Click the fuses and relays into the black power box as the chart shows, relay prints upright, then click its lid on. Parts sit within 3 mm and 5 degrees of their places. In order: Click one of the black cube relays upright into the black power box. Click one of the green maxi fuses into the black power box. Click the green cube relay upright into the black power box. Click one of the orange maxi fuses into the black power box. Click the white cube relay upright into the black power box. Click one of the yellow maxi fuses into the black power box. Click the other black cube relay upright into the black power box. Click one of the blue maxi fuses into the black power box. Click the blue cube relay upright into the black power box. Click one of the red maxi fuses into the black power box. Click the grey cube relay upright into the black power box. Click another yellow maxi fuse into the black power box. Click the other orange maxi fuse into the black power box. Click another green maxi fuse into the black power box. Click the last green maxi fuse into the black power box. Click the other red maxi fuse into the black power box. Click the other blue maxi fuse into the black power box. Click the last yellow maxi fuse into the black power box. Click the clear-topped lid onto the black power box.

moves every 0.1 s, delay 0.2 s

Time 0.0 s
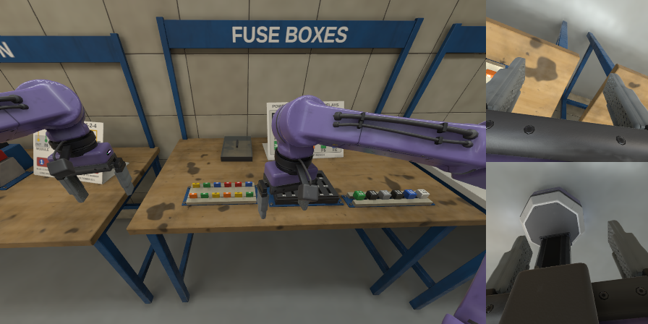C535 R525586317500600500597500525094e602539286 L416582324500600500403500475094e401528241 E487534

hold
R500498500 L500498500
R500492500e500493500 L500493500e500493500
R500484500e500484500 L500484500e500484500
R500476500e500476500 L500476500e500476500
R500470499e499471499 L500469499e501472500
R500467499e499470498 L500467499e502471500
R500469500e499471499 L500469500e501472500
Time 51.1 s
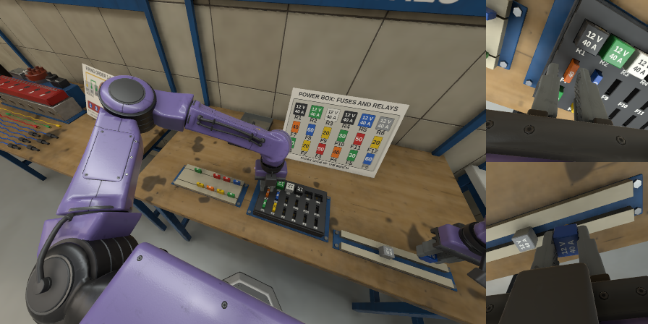C551 R628636276500600500587500451027e631570193 L520638328500600500600500501022e442552324 E522551

R437500549501539501500e476450576 L439500526499452500500e450496484
R436500549501539501500e470461574 L438501526499452501500e453499482
R436500549502539501500e464470571 L439502525500453501500e455502481
R436500550502539501500e458476568 L443507524500457501500e461505482
R437500550502539500500e453482564 L451514521500462501500e469509486
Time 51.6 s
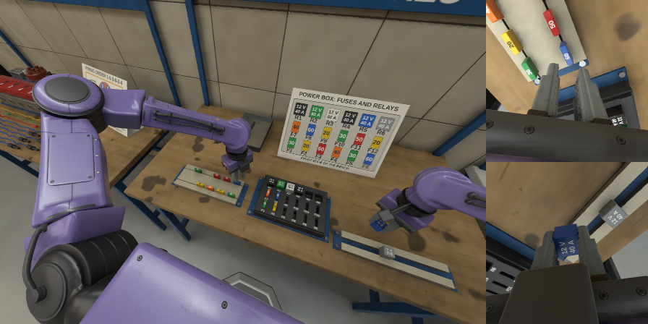C551 R601635295501600499547499412027e624543224 L494638339501600500576499565022e419550317 E522551

R438500549501538500500e450487559 L463519515500472501500
R441501546501537501500e449493553 L478520509500483501500
R449504541501532501500e454498544 L490516504
R459509533501526501500e461504536
R472512523501518500500e472507526
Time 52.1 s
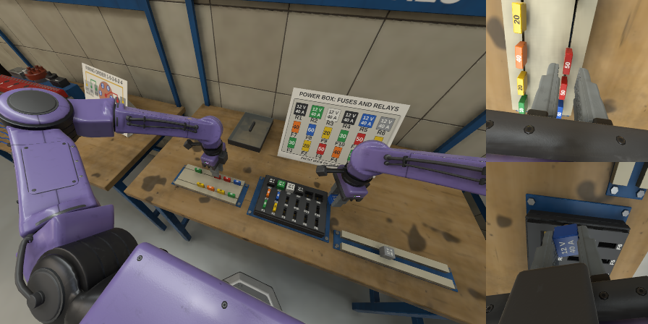C551 R575635315501600499493499400027e604535251 L475644347501600500535500594022e407553311 E522551

R484513513501511500500
R494510506
R500506502
hold
hold
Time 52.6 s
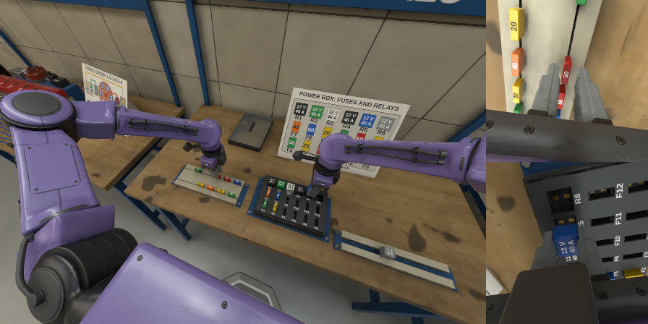C551 R562639325500600499467499406027e592537262 L474646347500600500533500594022e408554312 E522551

hold
hold
R500504500
R500509500
R500513500
R500514500
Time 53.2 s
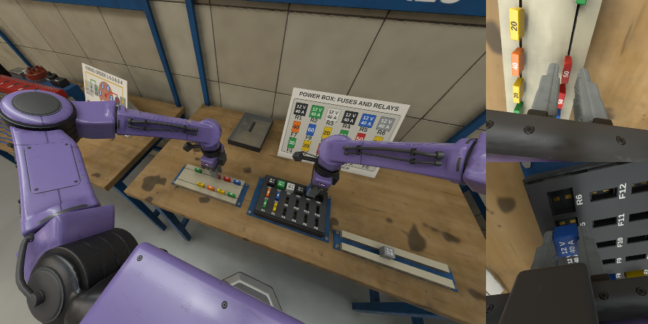C551 R562641325500600500467500406027e592538263 L474646347500600500533500594022e407554312 E522551

R501515500
R500517500 L500501500
R500516500 L501508500
R500513500 L501515501
R501504500 L501516501
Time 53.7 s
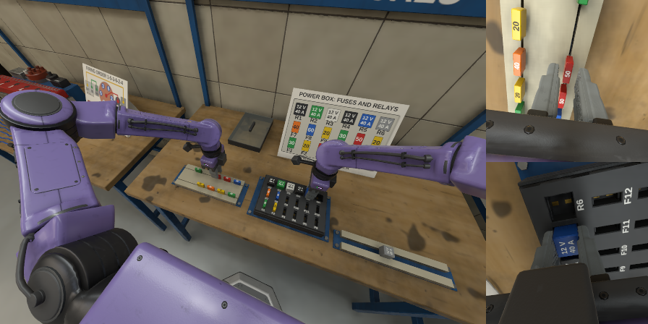C551 R563645326500600500467500406027e592540265 L474646347500600500533499594022e408554313 E522551

R501499500e504500498 L500511502
R501498500
hold
L501499499
hold
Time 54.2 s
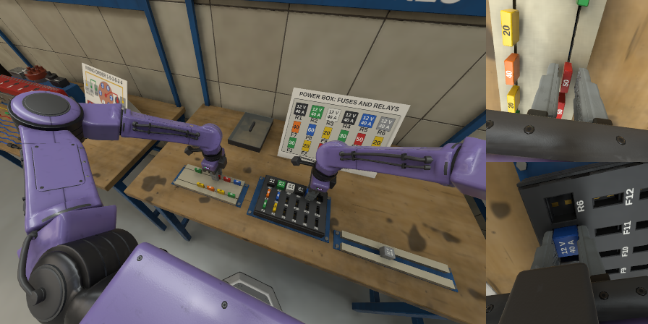C551 R562646325500600500467500406027e592540264 L474650347500600500533500594022e409555313 E522551

hold
R500498500500500500511 L500500500500500500478
hold
hold
hold
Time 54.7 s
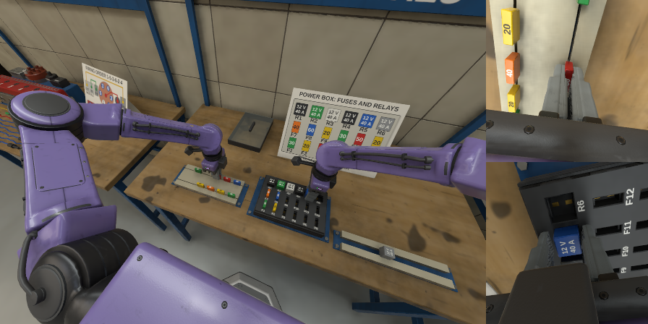C551 R562645325500600500467500406038e592541264 L474650347500600500533500594008e409555313 E522551

R500499500 L500499500
R500491500 L500491500
R503482497500497500500 L502481499500501500500
R516477484500485500500 L510466494500507500500
R531479469500471500500e538490464 L521457487500515500500e503484495
R545486456500460500500e551496453 L538462476500526500500e516484502
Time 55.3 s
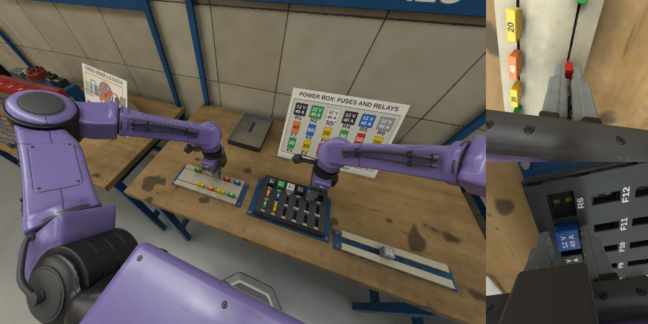C551 R563642324500600500469500405038e592539263 L475647347500600500534500594008e408554312 E522551

R551493450500455500500e555504446 L552475467500536501500e530486511
R553498449500453500500e553510442 L561489462500543501500e543489517
R552501449499452500500e550517438 L563496460500546500500e549493519
R551501449499452500500e546523434 L563499460499546499500e552497518
R551501448499452499500e540528430 L564500460499546499500e554501516
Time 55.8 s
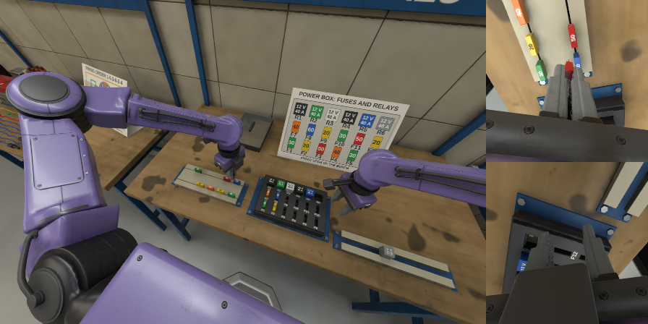C551 R582637307500600501527501404038e611537245 L493634336499600501572500570008e416547314 E522551

R551501448499452499500e534535426 L564500460500546499500e557504514
R551504450499454499500 L564501460500545499500e559508511
R545510455499459499500 L561501462500543499500e557510507
R537517463499466499500 L556504465499540499500e554513504
R523520476499477499500 L547508470499534499500e546515502
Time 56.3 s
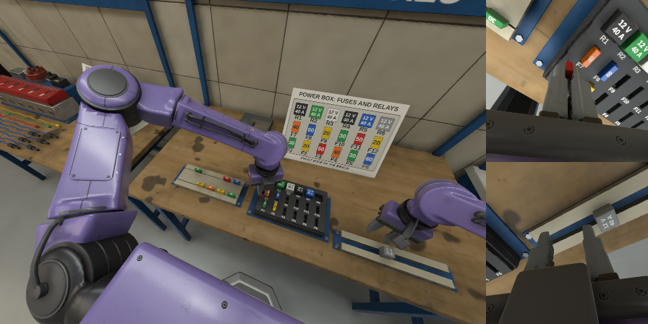C551 R604637286499600501582501443038e629550214 L520635319499600500600501509008e440547321 E522551

R512519487 L537512477499527499500e537515501
R504513495499495499500 L523514487500516499500e524514501
L511514494500508499500
hold
R499500500 L500504500
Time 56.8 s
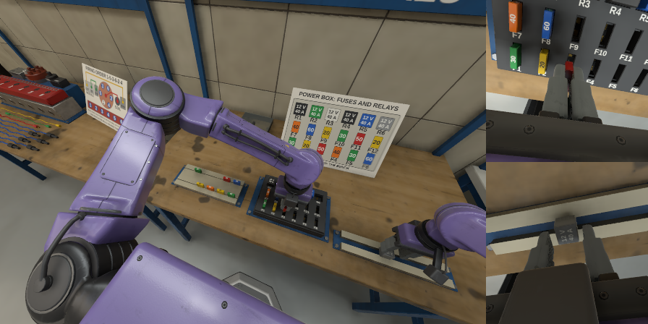C551 R612644278500600501594500467038e632563200 L537638308499600500595501468008e459553322 E522551

hold
hold
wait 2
L500506499
L500511499
L500515499
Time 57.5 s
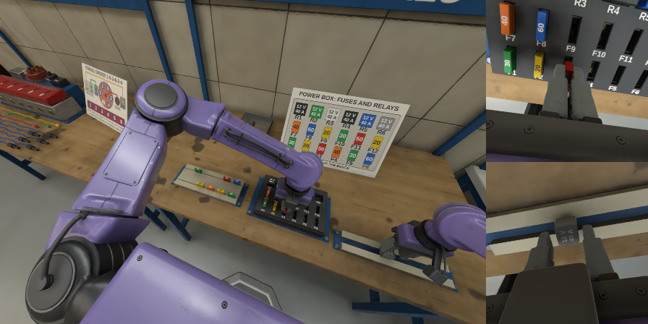C551 R612644278500600500595500467038e632563200 L537640308500600500594500467008e460554323 E522551

L500514500
L499515500
R500502500 L499516500
R500511500 L500515500
R501520501 L500512500
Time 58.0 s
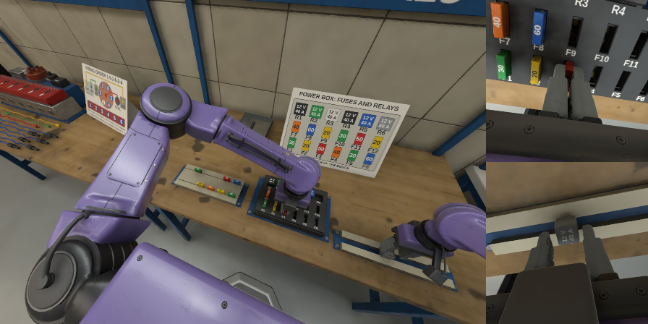C551 R612644278500600500595500467038e632563200 L538644308500600500594500467008e462556323 E522551

R501519501 L500504501
R501512501 L500500501
L500499501
hold
hold
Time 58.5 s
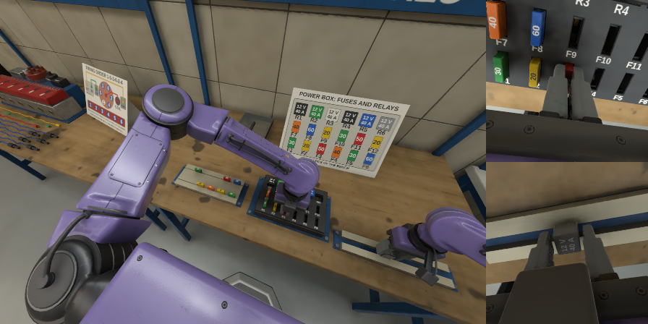C551 R612650278500600500595500467038e632563203 L538646308500600500594500467008e462557323 E522551

L500499500
hold
R500500500500501500462 L500499500500500500514
hold
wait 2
R500494500 L498495501500499500500
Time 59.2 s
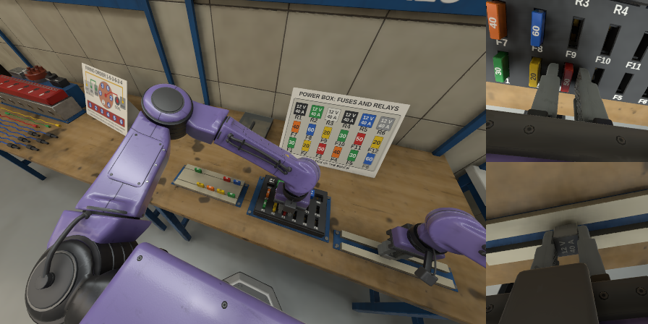C551 R612650277500600500594500467027e632563202 L537645308500600500594500467022e462556323 E522551

R500484500 L496486502500498500500e493494500
R494471506500506500500 L482479507500490500500e479486500
R484459517500516500500 L460480515501477500500e458480500
R473460530499529500500 L437486523500464500500e437479498
R462471541499540500500 L423493528500457500500e425483494
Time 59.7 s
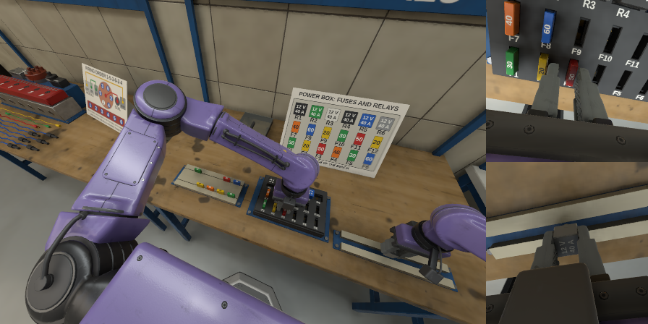C551 R611644278500600501593500463027e632563201 L534641309500600500596500473022e459555323 E522551

R455485548500547501500 L419498530499454500500e421489489
R453495551501550501500 L418500530500453500500e421496483
R454499552501551501500 L419500530500453501500e421501477
R454500551501551501500 L419500529500453501500e422507470
R454500550501551501500 L419500529499453501500e424515464
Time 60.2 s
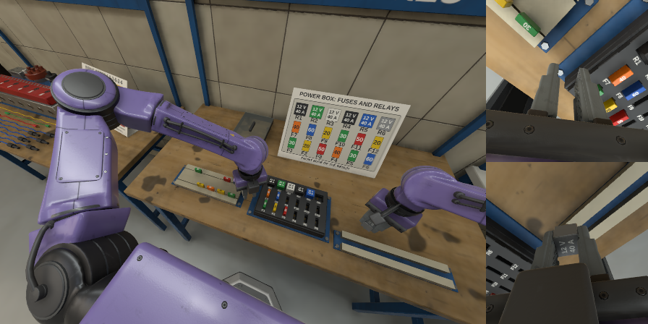C551 R595635296501600499555499416027e625543223 L503638321501600500594499535022e430548319 E522551

R455501549501549500500 L418501529499453501500e428524459
R459504545501545500500 L424506527499457501500e438532460
R465508538501538500500 L434513523500462501500e451536464
R475512528501528500500 L452519516500472502500e468531475
R487514517501516500500 L471521510500483502500e485520488
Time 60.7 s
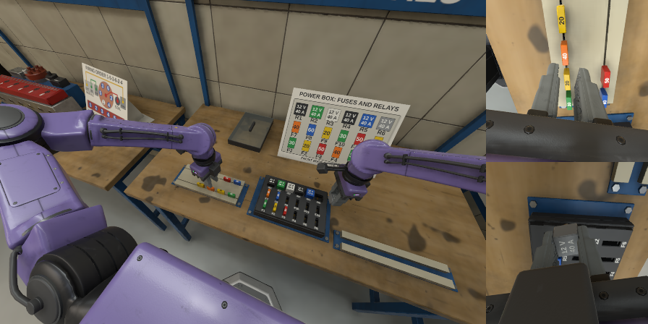C551 R576635316500600499486499401027e606535250 L469639333502600500552499586022e397556304 E522551

R496513508501507500500 L487517504e496507497
L496511502
R501504500
hold
hold
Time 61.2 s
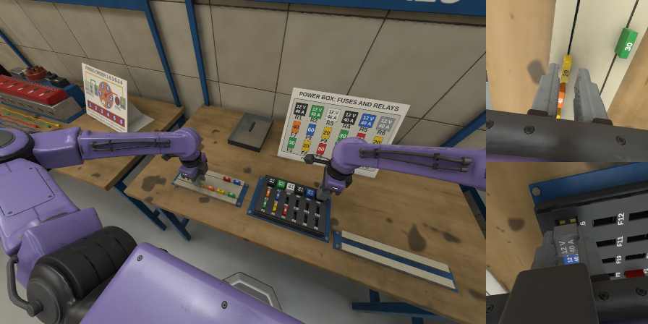C551 R571640322500600500467500406027e597537258 L459646336500600500533500594022e389564297 E522551

hold
R500505500
R500509499
R500513499
R500513500
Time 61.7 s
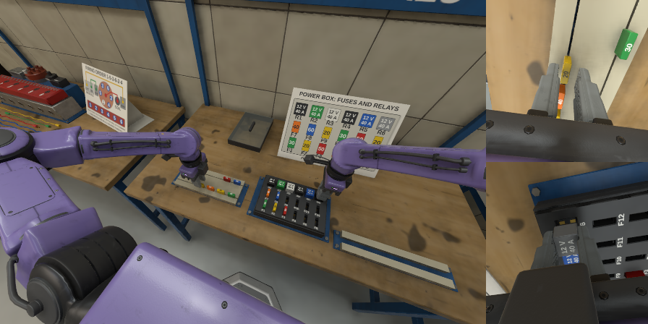C551 R571641322500600500467500406027e597537259 L459646337500600500534500594022e389564298 E522551

R500515500
R500517500 L500501499
R500516500 L500507500
R500513500 L500514500
R500504500 L500515501
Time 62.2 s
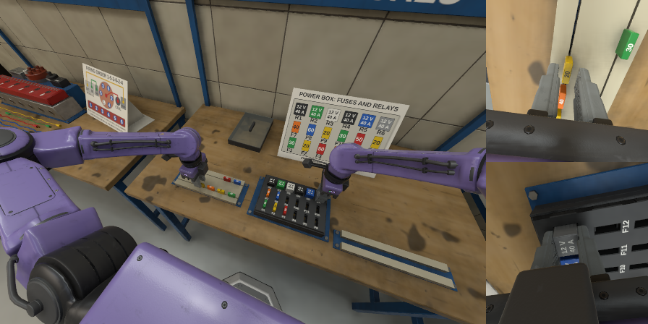C551 R571645323501600501467501406027e597539261 L459646337500600500534500594022e390564299 E522551

R500499500e504500497 L501510501
R500498500 L501504502500499500500
hold
hold
hold
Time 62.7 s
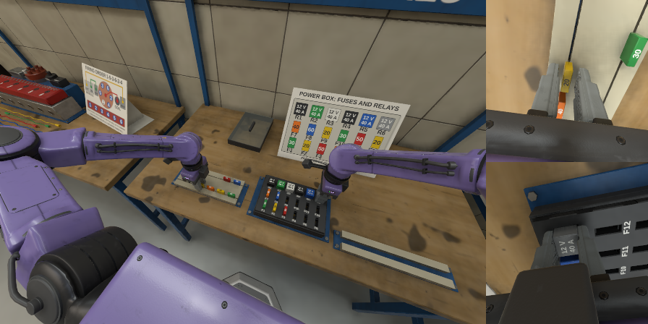C551 R571645322500600500467500406027e597539260 L459650336500600500533500594022e390564299 E522551

hold
R500498500500500500511 L500500499500500500478
hold
hold
L500500500
R501494500 L500495500
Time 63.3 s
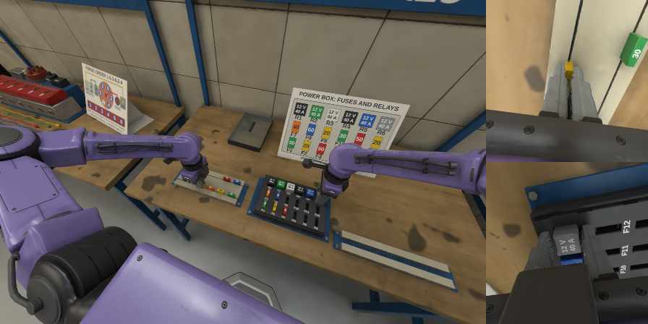C551 R571645322500600500467500406038e597539261 L459650336500600500533500594008e390564299 E522551

R501485499 L500485500
R512475491 L508472498500504500500
R530471477e522482466 L521459495500512500500
R550473465e534484452 L540458491500522500500e525468518
R563481456e540489443 L560469487500533500500e544462530
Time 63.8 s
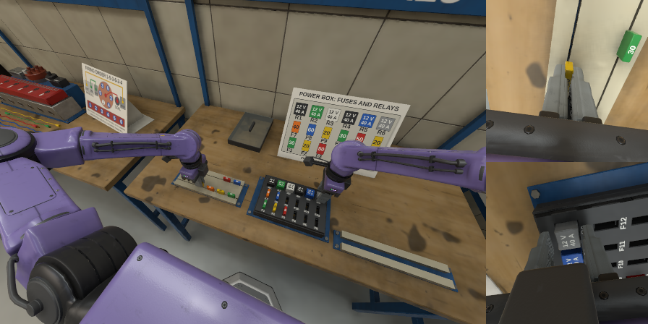C551 R572641321500600500467500405038e598537258 L459646336500600500533500594008e390563298 E522551

R569488452e540495439 L574484484500540500500e560464539
R570493451e537501437 L581495483500544500500e570472541
R569495451499500500500e533507436 L582499482499545499500e573483537
R569497450e529512436 L582501481499545499500e574493532
R565498452e524515440 L583501481499545498500e574500526
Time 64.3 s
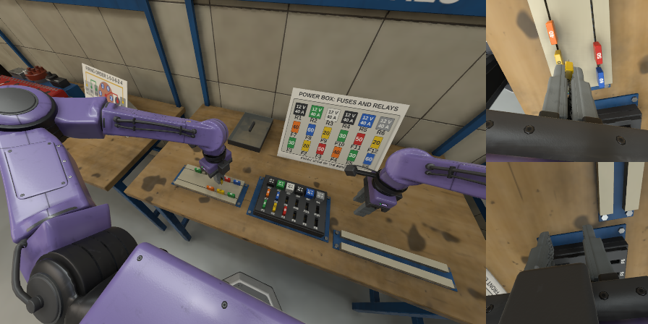C551 R596633305500600501467501406038e613533235 L483634332499600500572501570008e408549310 E522551

R560500456e518517447 L583500481500545498500e574506520
R548501465e512515459 L582501482500544498500e572511514
R534501475 L578502483500542499500e569516509
R520500485 L569505485500537499500
R510500493 L557509488500531499500
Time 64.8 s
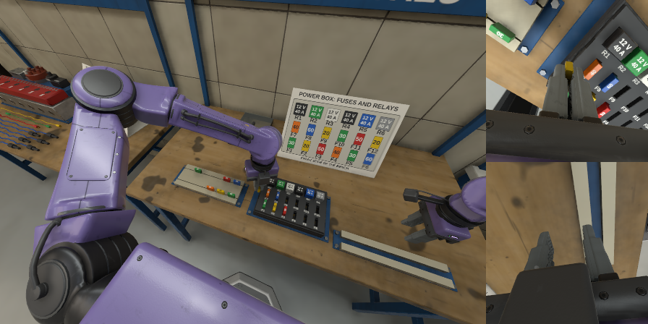C551 R623632286499600501467501406038e624539211 L518634324499600500599501510008e440548322 E522551

L540512492500522498500
L523514496500513498500
L509512499
L502508500
hold
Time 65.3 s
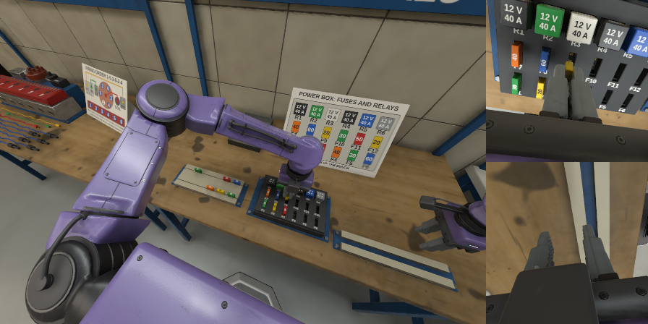C551 R628632282500600500467500406038e624541207 L540638319499600500595500469008e461555323 E522551

hold
hold
L500506500
L500511500
L500515500
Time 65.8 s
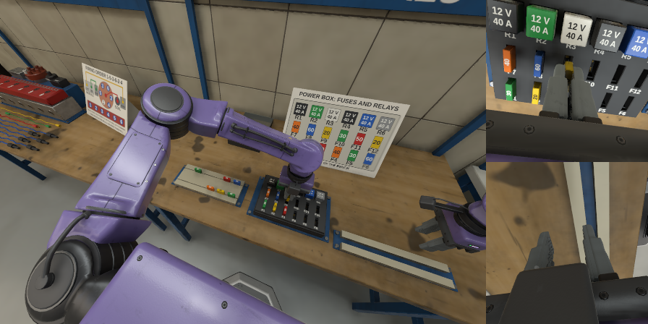C551 R628632282500600500467500406038e625541207 L541640319500600500594500467008e462556323 E522551

L500514500
L500515500e503510502
L500517500e501513503
L500515500e501510502
Le502507501
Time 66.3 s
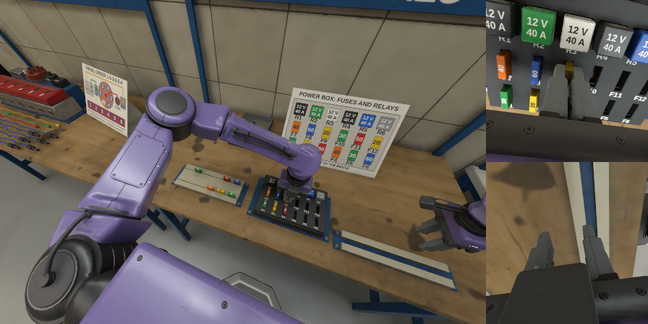C551 R628632283500600500467500406038e625541207 L542644320500600500595500467008e464558323 E522551

L500504500
L500500500
L500499500
hold
hold
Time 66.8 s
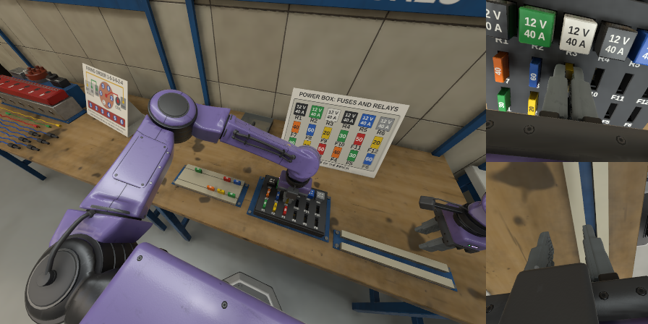C551 R628632283500600500467500406038e625541207 L541646320500600500594500467008e464560324 E522551

hold
hold
L500499500500500500514
hold
hold
hold
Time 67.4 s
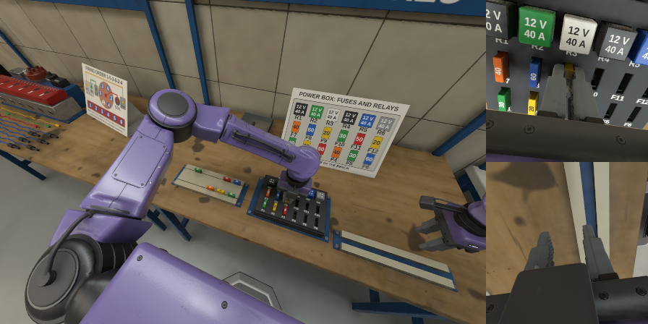C551 R628632282500600500467500406038e625541207 L541646319500600500594500467022e463559323 E522551

L499498500
L498491501
L493483502500496500500
L475480505500484500500e473484501
L453482509500470500500
L435489513500460500500
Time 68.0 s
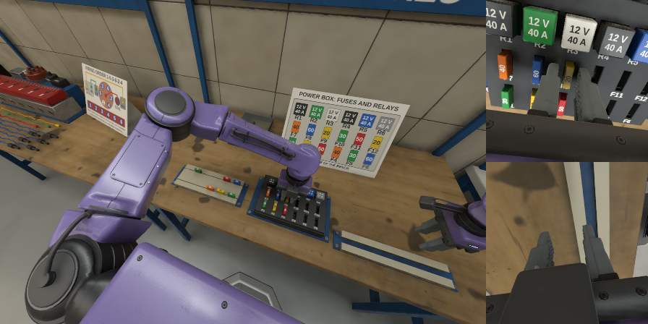C551 R628632282500600500467500406038e625541207 L541643319500600500595500468022e462558323 E522551

L426494515500455500500
L424499515499453501500e433484490
L424500514499452501500e432490486
L424501514499452501500e431495481
L424501514499452501500e432498476
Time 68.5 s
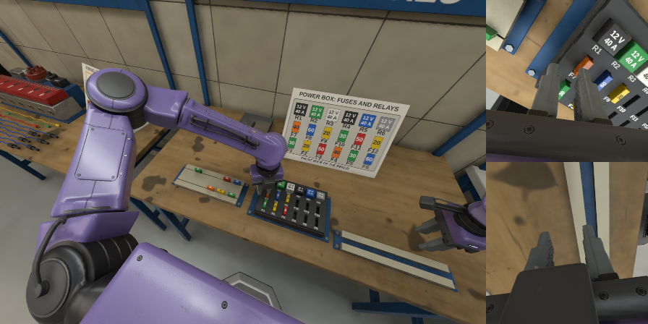C551 R628632282500600500467500406038e625541207 L516638324501600501598499521022e439548321 E522551

L424501515500453501500e433504472
L426503514500454501500e434511468
L435510512500459501500
L447517510499466501500
L465520506499478501500
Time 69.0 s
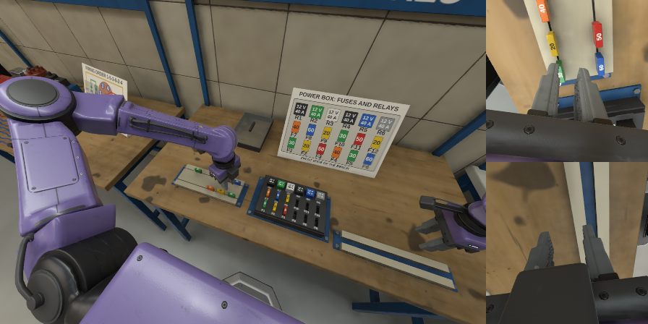C551 R628632282500600500467500406038e625541207 L484638330501600501561499579022e409549311 E522551

L481519504
L493513501500496502500
hold
hold
hold
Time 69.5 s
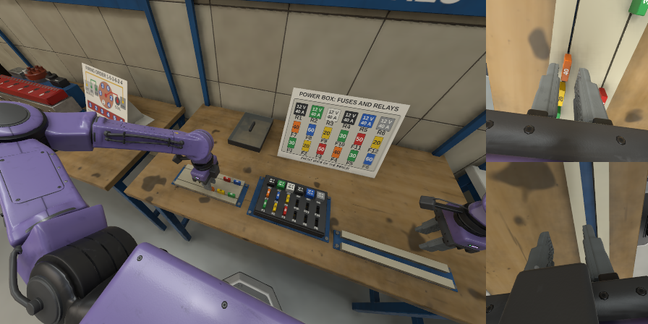C551 R628632282500600500467500406038e625541207 L469645333501600500533500594022e398555305 E522551

hold
hold
L500508500
L500515499
L500515499
